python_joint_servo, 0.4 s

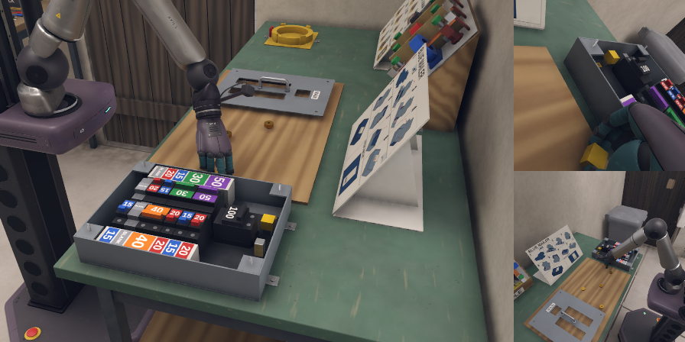R joints -20 34 -17 111 -53 30 112, 525 -46 28, 0 0 -100, 52 -86 0, 20, tips 15 28 124, 24 63 125, 6 62 125, -10 40 64, -21 39 58. Torso joints 672. Base. Camera 845 -919 672, -21 80 -56, 96 27 1
arm.servo_j([-0.349, 0.599, -0.295, 1.943, -0.933, 0.530, 1.956])
arm.gripper.move(0.020)
arm.move_thumb(0.015, 0.028, 0.124)
arm.move_index(0.024, 0.063, 0.125)
arm.move_middle(0.006, 0.062, 0.125)
arm.move_ring(-0.010, 0.040, 0.064)
arm.move_little(-0.021, 0.039, 0.058)
torso.move(0.672)
base.move(0.000, 0.000, 0.000)

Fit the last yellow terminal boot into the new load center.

arm.servo_j([-0.324, 0.507, -0.262, 1.935, -0.873, 0.606, 1.848])
arm.gripper.move(0.004)
arm.move_thumb(0.018, 0.056, 0.114)
arm.move_index(0.022, 0.048, 0.120)
arm.move_middle(0.006, 0.048, 0.119)
arm.move_ring(-0.010, 0.040, 0.060)
arm.move_little(-0.020, 0.040, 0.055)
